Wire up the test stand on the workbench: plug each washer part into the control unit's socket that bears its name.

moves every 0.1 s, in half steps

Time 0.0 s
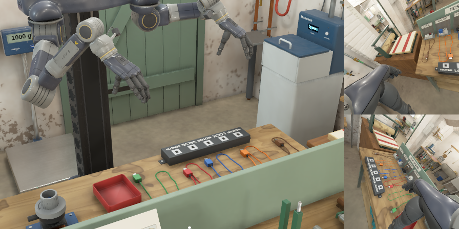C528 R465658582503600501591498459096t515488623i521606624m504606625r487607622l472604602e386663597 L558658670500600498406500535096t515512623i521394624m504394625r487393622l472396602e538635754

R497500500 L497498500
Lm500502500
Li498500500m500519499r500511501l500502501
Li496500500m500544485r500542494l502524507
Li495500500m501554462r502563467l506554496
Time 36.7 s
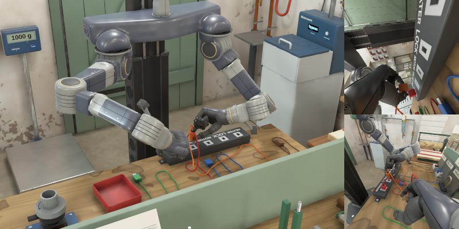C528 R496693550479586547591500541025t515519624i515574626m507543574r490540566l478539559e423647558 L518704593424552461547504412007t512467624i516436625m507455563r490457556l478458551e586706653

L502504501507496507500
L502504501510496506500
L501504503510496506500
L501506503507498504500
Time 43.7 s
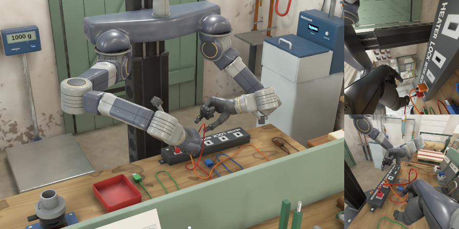C528 R505693556479586547591500541025t515519624i515574626m507543574r490540566l478539559e428647557 L524695596423553464547508412025t515481624i515425626m506456574r490459565l478461559e593700655

R573512550e544508490 L564452533520486494500e548456529
R573514550e547510492 L571464534520486494500e547454543
R566526545e546514493 L575476534521486492500r500501500e539460547
R556542539500502500500 L578484534521486492500e532466548
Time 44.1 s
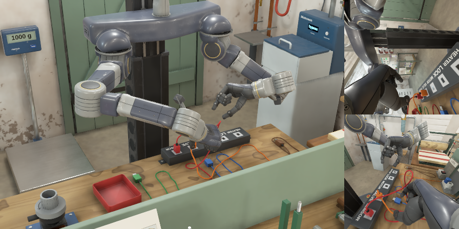C528 R523698568479586547591500541025t515519624i515574626m507543574r490540566l478539559e439649555 L542685604431564465558520421025t515481624i515426626m506456574r490459566l479461559e603691664

R537552528 L572488532520486494500e532458550
R519552514 L564490530520486494500e528458546
R507540507 L547492522519486493500
R500526504 L529494513516488493500
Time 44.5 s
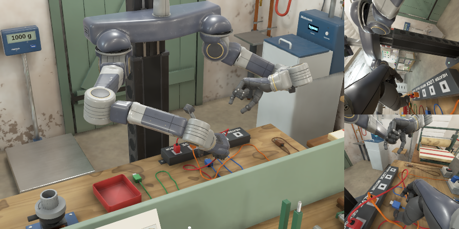C528 R529708572479585548591500541025t515519624i515574626m507543574r490540566l478539559e443655555 L556683610438571468567527431025t515481624i515426626m506456574r490460566l479461559e609683674

R497514501 L515496507510494495500
L503498502504498498500
L497500501
hold
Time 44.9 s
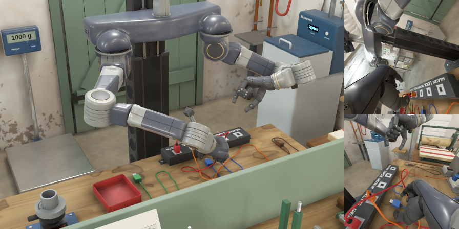C528 R529711572479585547591500541025t515519624i515574626m507543574r490540566l478539559e443656555 L559683611441575470570529435025t515481624i515426626m506456574r490460566l479461559e609682674

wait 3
L497500501
hold
hold
R499500502
R500504504500502500500
R500508507500504500500
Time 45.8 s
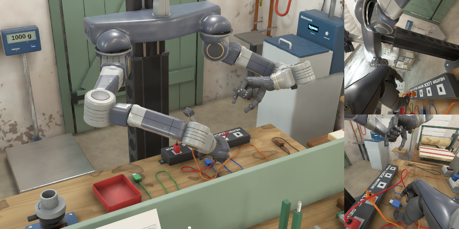C528 R529711572479585548592500540025t515519624i515574626m507543574r490540566l478539559e443656555 L559683611441575470570529435025t515481624i515426626m506456574r490460566l479461559e609682674

R501510510501506498500
R504514512
R502524513498502499500
R500530512t500504500i500495500
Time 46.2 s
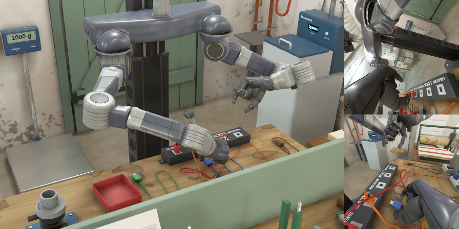C528 R530714574481585548593499537025t515519624i515574626m507543574r490540566l478539559e442659555 L559683611441575470570529435025t515481624i515426626m506456574r490460566l479461559e609682674

R498528508t500505500e502510501
R499524506i500494500
R499516506t500504500i500494500
R498510503t500504500i500494500
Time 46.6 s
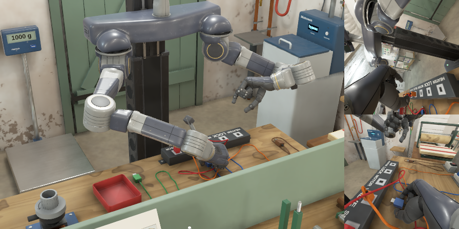C528 R530720576481586548593499537016t515524624i515567626m507543574r490540566l478539559e443661555 L559683611441575470570529435025t515481624i515426626m506456574r490460566l479461559e609682674

R497504501t500504500i501494500
R497502501t499504500i500494500
Rt499505500i500494500
Rt499502500i500498500
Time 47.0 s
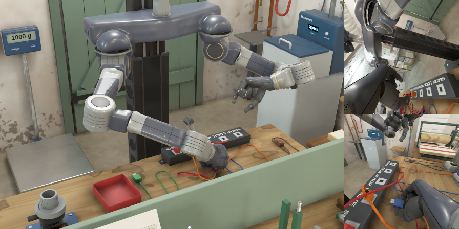C528 R530720576481586548593499537011t516526625i515561626m507543574r490540566l478539559e443661555 L559683611441575470570529435025t515481624i515426626m506456574r490460566l479461559e609682674

Rt500512497i502487496m500500499r500500499l501500499
Rt501523493i504477491m500500497r500500497l501500497
Rt502531488i506470486
Rm500500497r500500497l501500497
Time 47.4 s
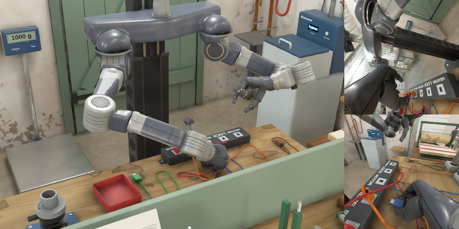C528 R530720576481586548593499537008t516528625i516559626m507543572r490540563l479539557e443661555 L559683611441575470570529435025t515481624i515426626m506456574r490460566l479461559e609682674

Rt502530489m500500497r500500497
R499494502m500500497r500500497l500500498 L500498500503498499500
R498484503m500500497r500500497l500500498 L504500500507492497500
R498470503498496492500t502527491i505474489m500500497r500500497l500500498 L512502500513488494500
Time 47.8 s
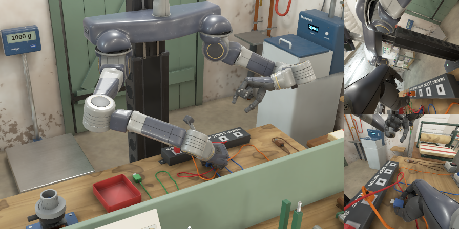C528 R530719576481586548593500537008t516528625i516559626m507544568r490540560l479539554e442661555 L560683611442576470572530438025t515481624i515426626m506456574r490460566l479461559e609682675

R496456502494488482500t500518495i503482494m500500497r500501497l500501498 L521502501516486493500
R496450502491482476500t500515496i502485495m500500497l500501498e487486499 L527502498517484492500e508478510
R496450502489478472500t501516496i503484495m500500497 L528504496517482492500e508476510
R495448504489478472500i503483494r499501499l500501499 L530506497519482493500
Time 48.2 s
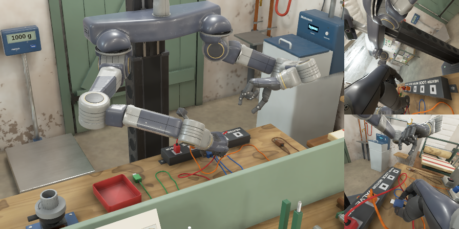C528 R530709576491591541586487549009t515528625i516559626m507544565r491540557l479540552e439658555 L566684610450583474581533452025t515481624i515426626m506456574r490460566l479461559e611678677

R495450504489478472500m500501498 L530506497519482493500
R497450505489478472500 L530504497517482492500
R501452510489478472500r500502499l500501500 L527504498517484492500
R503454514489478472500e500500500 L528504496517484492500
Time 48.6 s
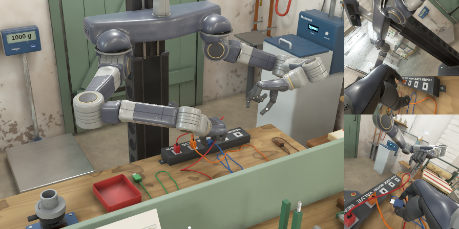C528 R530700576503594533574476562010t515528625i516559626m507545563r490541556l478541551e436658556 L572686610457588479588534466025t515481624i515426626m506456574r490460566l479461559e612674678

R507456519491478473500t501518495i503482494e503498499 L530504497517484492500
R512462526492478471500t501521494i503479492e507506500 L530504497517482492500
R516470531490478470500t501518495i503482494e507510500 L528504496519482493500
R520478536489478472500t501517495i503484494 L528504496519484493500
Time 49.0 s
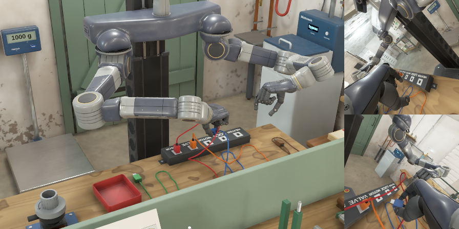C528 R534690582521594526554466577009t516528625i515559626m507545563r490543556l478542551e436659555 L580687609466593487593532485025t515481624i515426626m506456574r490460566l479461559e613670679

R524484538489478472500 L528506496517484492500
R523492540489478472500i503483494 L530506497517482492500e506474499
R523498540489478472500 L530504497517482492500
R523500542490478470500 L528504496517482492500
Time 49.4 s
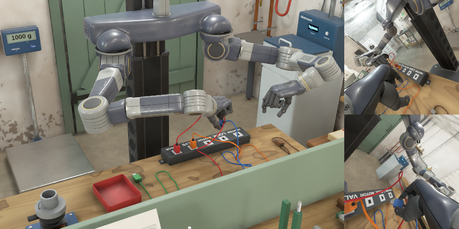C528 R539688589534591523535465587009t516528625i516559626m507545563r490543556l478542551e441663556 L587689608472596495596528499025t515481624i515426626m506456574r490460566l479461559e614665679

R523502540490480470500 L528504496517484492500
R523504540489478472500e524522503 L529506494517484492500
R524504538489478472500e528518503 L529506494517482492500
R523504540489478472500e527522505 L528504496520482491500
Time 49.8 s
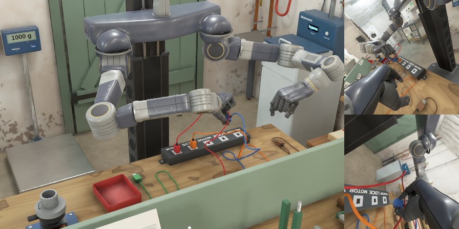C528 R546689599551582524509468594009t516528625i517559627m507545563r490543556l478542551e446669556 L595690607478597506596521517025t515481624i515426626m506456574r490460566l479461559e615662677

R523506540490478470500e528528508 L528504496520484491500
R524510538490478470500e530526509 L528506496517484492500
R522514537489478472500 L528506496517484492500
R520520536489480472500 L525504497517482492500
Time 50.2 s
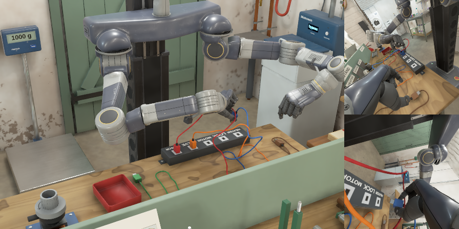C528 R552691607564572527486476596009t516528625i517559627m507545563r490543556l478542551e453674558 L602692607482597518594511532025t515481624i515426626m506456574r490460566l479461559e615658674

R520526533489480472500 L519502495517482492500
R517532527489478472500 L512502496516486493500
R510538518489478472500 L508502498513488494500
R504538512489480472500e508530514 L502500501508492495500
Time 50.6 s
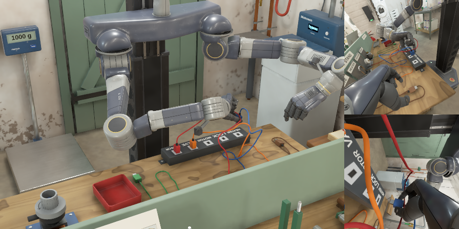C528 R557697613574559533467489594009t516528625i517559627m507545563r490543556l478542551e457683562 L606693606484595528590502544025t515481624i515426626m506456574r490460566l479461559e615655672

R500534507490480475500e503522511
R499526502493486481500
R497516501 L497498501
R497506501498498499500
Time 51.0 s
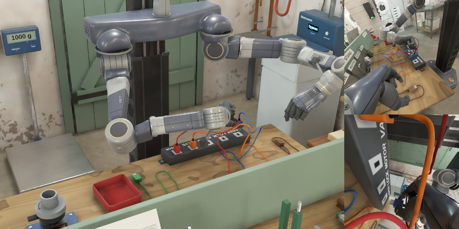C528 R557703614577551538457499590009t516528625i517559627m507545563r490543556l478542551e457687564 L606693606485595528589501545025t515481624i515426626m506456574r490460566l479461559e615655672

R497502501
hold
R497498501
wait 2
R497498501
R496498500
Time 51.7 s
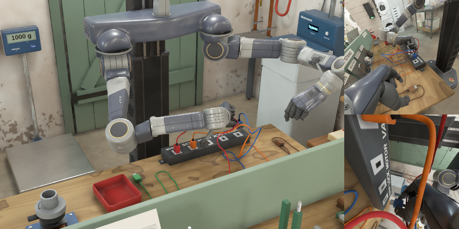C528 R557703614577551538456499590009t516528625i517559627m507545563r490543556l478542551e457687564 L606693606485595528589501545025t515481624i515426626m506456574r490460566l479461559e615655672

hold
hold
hold
R497504501505500503500
R496512502509502505500
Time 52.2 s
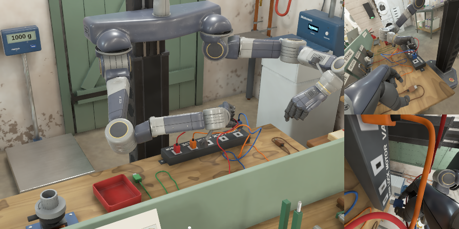C528 R557704614577551539456497590009t516528625i517559627m507545563r490543556l478542551e457687564 L606693606485595528589501545025t515481624i515426626m506456574r490460566l479461559e615655672

R496514502
R497512501502500501500
R498512499
R499510502
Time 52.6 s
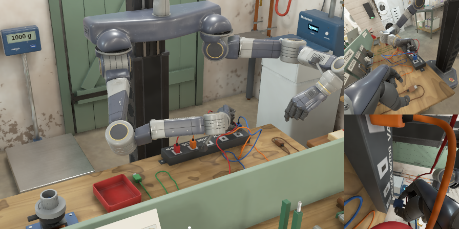C528 R557706614576551540457494590009t516528625i517559627m507545563r490543556l478542551e457689565 L606693606485595528589501545025t515481624i515426626m506456574r490460566l479461559e615655672

R499508502502500501500
R498508499503500502500
R499508497506500501500
R501510498508500502500t502518495i502481493
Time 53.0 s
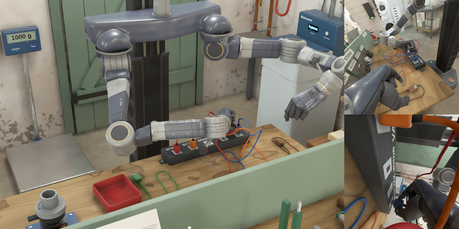C528 R557709614575551541457491590009t515528625i517559627m507545563r490543556l478542551e457691566 L606693606485595528589501545025t515481624i515426626m506456574r490460566l479461559e615655672

R501510498507500504500t502521494i502479492e506502501
R501510498507500504500t503524493i504476490e506500499
Rt504526491i505473488
Rt505529490i506471487
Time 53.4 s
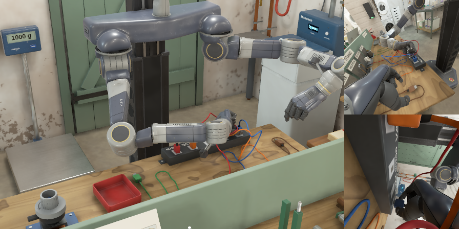C528 R557710613574550544457486589008t513529625i515560626m507545563r490543556l478542551e458691566 L606693606485595528589501545025t515481624i515426626m506456574r490460566l479461559e615655672

Rt505531488i506468485
hold
Ri506469485
R498500503492500498500t504521493i504479491m499500502r500499502l501499501
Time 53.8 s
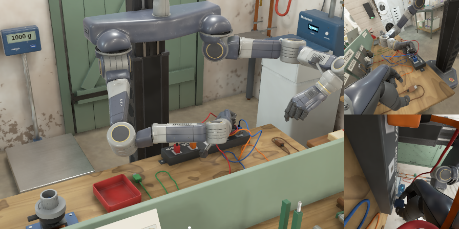C528 R557710613574550544457486589008t513529624i516560627m507545563r490543556l478542551e458691566 L606693606485595528589501545025t515481624i515426626m506456574r490460566l479461559e615655672

R497496505489500495500t503511497i501491496m499499507r500498506l501499503
R498496503490500496500t502497500i499506499l501497506
R497498501497500498500t501496500i497508499m500499508l501498506
R496498502t501496500i498507499m500499505r500500502l500499504
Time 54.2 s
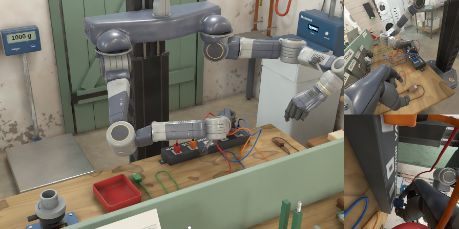C528 R557709614575551541456492590011t514528624i517563626m506544569r490541561l479539556e457690566 L606693606485595528589501545025t515481624i515426626m506456574r490460566l479461559e615655672

Ri498506499m500500505r500500502
Rt500499500i498505499m500501503r500500502l500500502
R497496501i498504500r500500502
R500486500t500505499i500498500m500500499r500500502
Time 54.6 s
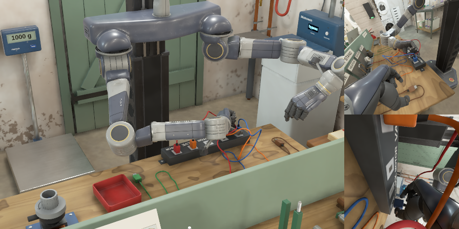C528 R557709614575551541456492590017t515525624i515570624m506544576r490541564l479539560e457690566 L606693606485595528589501545025t515481624i515426626m506456574r490460566l479461559e615655672

R501476498498498499500t501515497i502488498m500499497r500500499l500500498
R500474500t502524493i503478494r500500497l501500497
R500474500498498499500t503529488i504472489m500500497
R500484500t503530485i505471486m500500497r500500497l501501497
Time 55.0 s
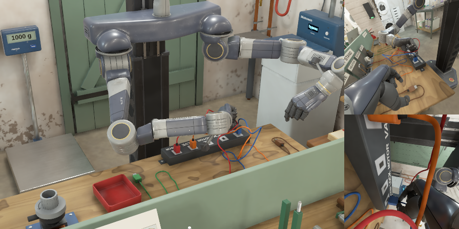C528 R558704613575551542455493589000t516540621i519555622m506543572r490541562l479539557e459688565 L606693606485595528589501545025t515481624i515426626m506456574r490460566l479461559e615655672

R500494500t503526487i502476487m500500497r500500497
Rt502521490i500482491m500500497l500500498
R498498499t502517493i501486494m500500497r500501497l500500498
Rt502514495i501490497m500500497r500501498l500501498
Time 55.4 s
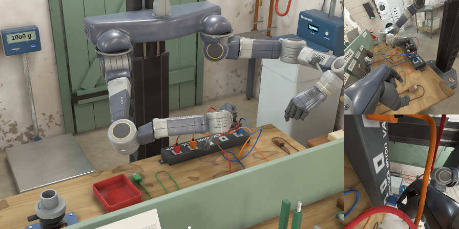C528 R558704613575551542455493589000t515541622i518552621m507543568r490541559l479540554e459688565 L606693606485595528589501545025t515481624i515426626m506456574r490460566l479461559e615655672

R497500501t502510497i500494499m500501498r500501499l500501499
R497504501t500505499i498499500r500500501
Rt500501501i499501501m500500501l500500501
R497506501t501502500i500499500
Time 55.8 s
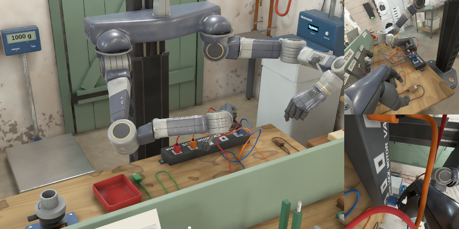C528 R558704613575551542455493589000t514543622i517554623m507544566r490541559l479541554e459688565 L606693606485595528589501545025t515481624i515426626m506456574r490460566l479461559e615655672

R498510499t501495502i499505502m499500508r500499507l500499506e503496499
R499514497t502508497i501493497m499500506r500499505l501499504
R499518497t503519492i503481491m499501501r500500501l501500500
R499520494t503513495i503485494m500500497r500500497
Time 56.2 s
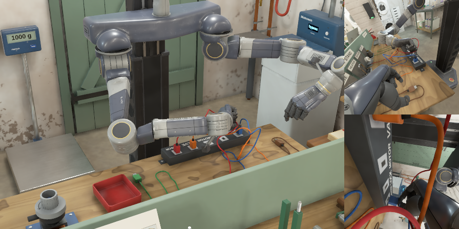C528 R558705613575550542455493589000t515546621i517556624m506544572r490540564l479540557e459688565 L606693606485595528589501545025t515481624i515426626m506456574r490460566l479461559e615655672

R500524493i502485494
R503528495t501506498i500489496m500500497r500500497l500500498
R507526497t501500500i500494498m500500497
Rt501498500i500497499m500500499r499501499
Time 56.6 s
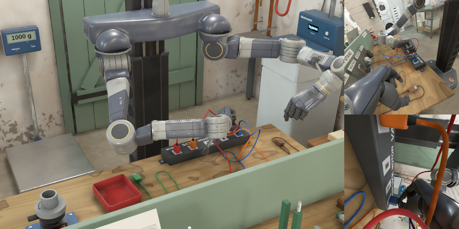C528 R557706612576549543455492589000t514546622i516556624m507544568r491540560l479540554e458689565 L606692606485595528589501545025t515481624i515426626m506456574r490460566l479461559e615655672

Rt501499500r499501501
Rt501501500i501496499l500500501
Rt501501500
Ri500497499m500500501
R504516505t501494501i500501500m500500502r500500502l501500501
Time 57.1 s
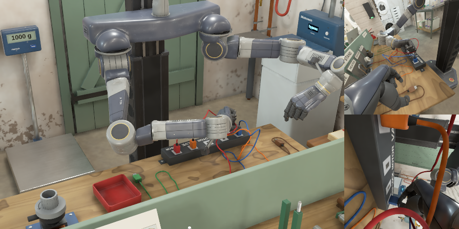C528 R557706612576549543455492589000t514544622i516557624m507544569r490541561l478540555e458689565 L606692606485595528589501545025t515481624i515426626m506456574r490460566l479461559e615655672

R505508508t500484502i499510501m499499504r500499503l500500502 L502502501
R503502511t501477502i499517501m499500502r500499505l500500503 L500510500503498502500
R500496512t501480501i499518502m499500504r500499503l500500502 L493524500510498504500e498506487
R493486507t500489500i499518501r500500502l500500502 L486544501513498506500e498514480
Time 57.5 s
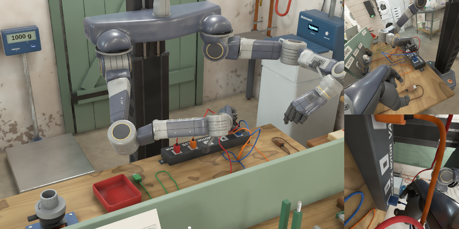C528 R558706613575551542455493589021t515521624i516569625m506545574r490540565l478540558e459689565 L605697606483593533589500546025t515481624i515426626m506456574r490460566l479461559e615656671

R485474498500500500500t500496500i499513501m500499502 L482558498515498507500
R476462490502502504500i499510500e485478486 L484558499515498507500
R472452488502506508500i499507500m500498500l501499501 L487548499515498507500
R471448487504512517500i499504500m500498499 L491534499513498506500
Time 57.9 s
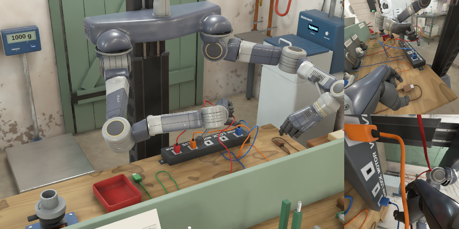C528 R554698611574553541457491590028t515519624i515579625m506544576r490540566l478540559e455685563 L603708606477588542588500547025t515481624i515426626m506456574r490460566l479461559e614662666

R471448487507516523500t500508499i500495499m500499498l501500500 L493520500509498505500
R472448485508518526500t501520496i502480497m500499497r500500497l500500498 L494508501
R473452483508518526500t503531491i504468492m500500497l500500497e478458482
R474458482508518526500t503528490i504471491m500500497r500500497
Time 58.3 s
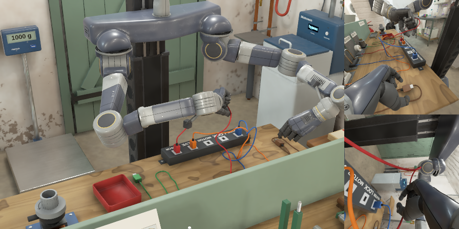C528 R548688607568565534473479594000t516538620i517560622m506542573r490540564l479539558e450677559 L602710606475586545588501548025t515481624i515426626m506456574r490460566l479461559e613664664

R477466481508518526500t501512497i501488497m500500497r500500497l501501497
R483476485507516523500t500501501i499500501m500500497r500500497
R491486492506512518500t499497502i498502501m500500497r500500497l501501498
R495494497t499497502i499503501m500500497r500501497l500500498
